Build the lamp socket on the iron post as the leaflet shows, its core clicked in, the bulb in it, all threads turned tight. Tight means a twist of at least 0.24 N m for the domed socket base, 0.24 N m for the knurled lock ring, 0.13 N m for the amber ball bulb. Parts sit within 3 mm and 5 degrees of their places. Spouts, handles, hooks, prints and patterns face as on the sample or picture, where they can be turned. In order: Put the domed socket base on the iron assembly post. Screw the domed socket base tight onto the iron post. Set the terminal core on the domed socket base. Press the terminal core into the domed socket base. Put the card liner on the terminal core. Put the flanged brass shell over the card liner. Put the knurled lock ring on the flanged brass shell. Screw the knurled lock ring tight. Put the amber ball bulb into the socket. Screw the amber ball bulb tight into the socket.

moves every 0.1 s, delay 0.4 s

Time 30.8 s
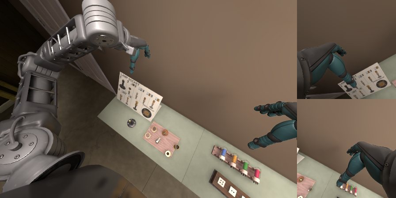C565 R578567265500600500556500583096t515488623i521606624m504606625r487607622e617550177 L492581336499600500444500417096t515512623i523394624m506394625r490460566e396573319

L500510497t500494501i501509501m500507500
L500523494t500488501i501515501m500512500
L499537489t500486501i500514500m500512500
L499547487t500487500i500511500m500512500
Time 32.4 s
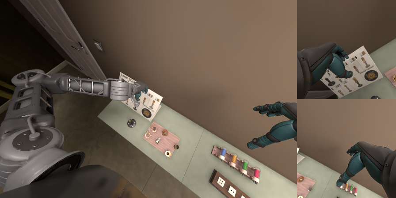C565 R578567265500600500556500583096t515488623i521606624m504606625r487607622e617550177 L490634320499600500444499417049t515485624i524420625m506420625r490460565e385585309

hold
Le501508497
Le501513495
Le500517493
Le500520491
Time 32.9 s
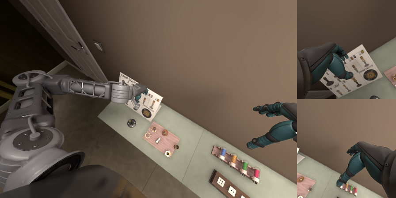C565 R578567265500600500556500583096t515488623i521606624m504606625r487607622e617551177 L490636320500600500444500417053t515487624i523419625m506419625r490460566e385585309

Le501523490
L499501500500499500500e502523489
Le503526487
Le504529484
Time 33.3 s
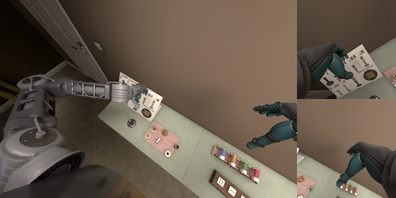C565 R578567265500600500556500583096t515488623i521606624m504606625r487607622e617550177 L490636320500600500443499418053t515487624i523419625m506419625r490460566e385590307

Le506531482
L499500500e508532480
Le510533478
L499501500e513534476
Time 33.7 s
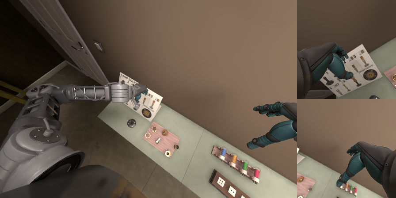C565 R577567265500600500556500583096t515488623i521606624m504606625r487607622e617550177 L490636320500600500444500417053t515487624i523419625m506419625r490460566e386603301

Le516534474
Le515528477
hold
L499500500500500501500
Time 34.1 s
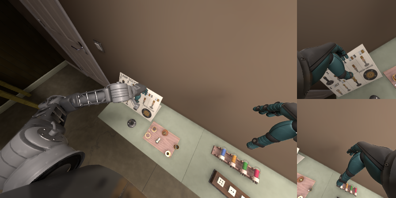C565 R577567265500600500556500583096t515488623i521606624m504606625r487607622e617551177 L490636320500600500444500417053t515487624i523419625m506419625r490460566e388613294

hold
L500500500
hold
B500500499
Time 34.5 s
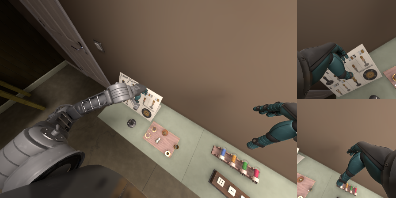C565 R578567265500600500556500583096t515488623i521606624m504606625r487607622e617550177 L490636320500600500444500417053t515487624i523419625m506419625r490460566e393624285

B500502495
B500505488
B500509480
B500512473
B499514467
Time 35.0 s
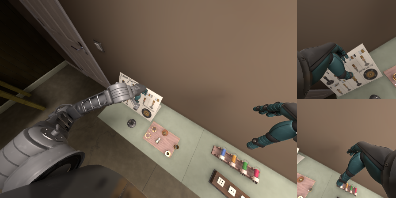C565 R578567265500600500556500583096t515488623i521606624m504606625r487607622e617550177 L490636320499600500444499417053t515487624i523419625m506419625r490460566e393624286

B499517460
B499521454
B497524448
B495527443
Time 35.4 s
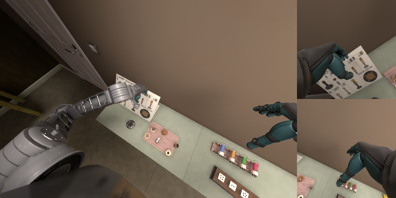C565 R578567265500600501556500583096t515488623i521606624m504606625r487607622e618550178 L490636320499600500444499417053t515487624i523419625m506419625r490460566e393624284

B494530437
B493533432
B490536428
B487538425
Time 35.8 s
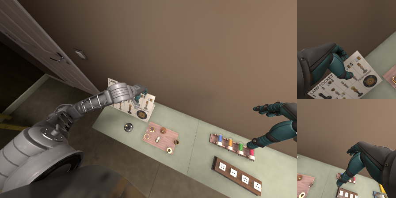C565 R577567265500600501556500583096t515488623i521606624m504606625r487607622e619550180 L490636320499600500444499417053t515487624i523419625m506419625r490460566e393624284

B484540421
B480541418
B477541416
B475541414
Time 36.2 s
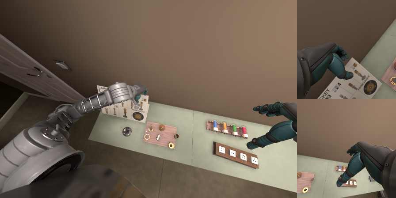C565 R578567265500600501556500583096t515488623i521606624m504606625r487607622e617551177 L490636320499600500444499417053t515487624i523419625m506419625r490460566e394624286

B472540413
B468538412
B465536413
B464534413
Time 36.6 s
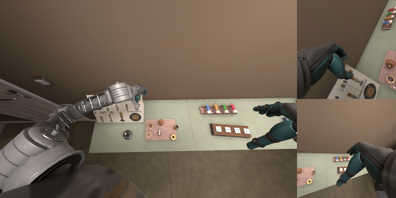C565 R578567265500600501556499583096t515488623i521606624m504606625r487607622e617551177 L490636320499600500444499417053t515487624i523419625m506419625r490460566e394624286

B463531414
B462528416
B462524418
B463520421
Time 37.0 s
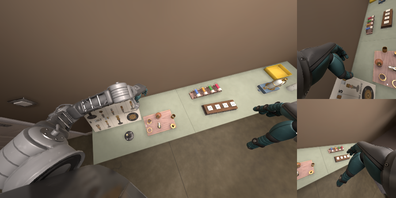C565 R578567265500600501556499583096t515488623i521606624m504606625r487607622e620551182 L490636320499600500444499417053t515487624i523419625m506419625r490460566e394624284

B465517424
B466514429
B468510433
B471508437
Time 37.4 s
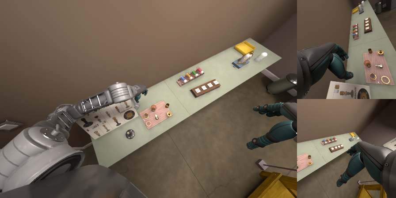C565 R577567265500600501556500583096t515488623i521606624m504606625r487607622e617550177 L490636320499600500444499417053t515487624i523419625m506419625r490460566e394624286

B474507442
B477505448
B480502455
B483501461
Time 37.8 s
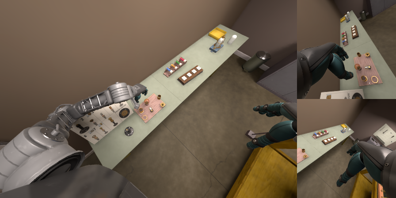C565 R578567265500600501556500583096t515488623i521606624m504606625r487607622e619550181 L490636320499600500444499417053t515487624i523419625m506419625r490460566e393624285

B486501467
B489501473
B492500480
B495500488
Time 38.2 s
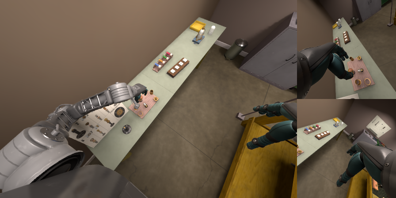C565 R578567265500600501556499583096t515488623i521606624m504606625r487607622e618551180 L490636320499600500444499417053t515487624i523419625m506419625r490460566e393624285

B498500495
hold
hold
hold
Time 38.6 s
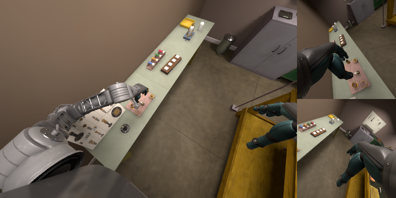C565 R578567265500600501556500583096t515488623i521606624m504606625r487607622e617550177 L490636320499600500444499417053t515487624i523419625m506419625r490460566e394624286

hold
hold
hold
L502503504499498500500
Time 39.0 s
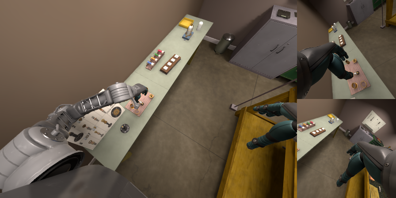C565 R578567265500600500556500583096t515488623i521606624m504606625r487607622e617550177 L490636320499600500444499417053t515487624i523419625m506419625r490460566e394624286

L506509510499496499500e506502503
L510516516498493499500e509502505
L513522522497490499500e513503508
L517528527496488499500e518505509
L519533530497487499500e521504511
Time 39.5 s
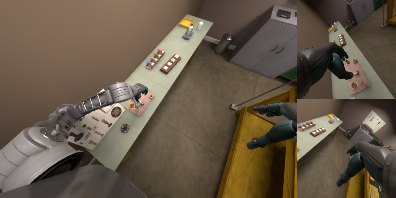C565 R577567265500600500556500583096t515488623i521606624m504606625r487607622e617550177 L491637321499600499445499416053t515487624i523419625m506419625r490460566e394624286

L520537532498486499500e522503512
L520539533499485500500e524502513
L518539533500486500500e525501513
L516536532502487501500e524499513
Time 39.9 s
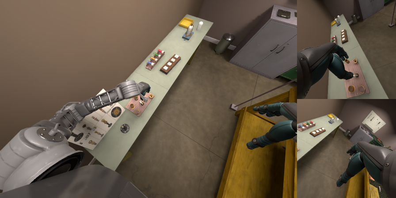C565 R577567265500600500556500583096t515488623i521606624m504606625r487607622e617551177 L497648331501600494458495409053t515487624i523419625m506419625r490460566e400625289

L513532529503488501500e523498512
L511527526503490501500e521497511
L508522522504492502500e518497509
L505517518504494502500e514497507
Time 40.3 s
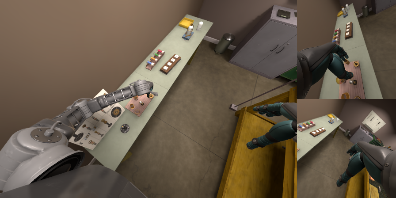C565 R578567265500600500556500583096t515488623i521606624m504606625r487607622e617550177 L504664345502600493478494403053t515487624i523419625m506419625r490460566e410626295

L503511512502496501500e509498505
L501505506501498500500
hold
hold
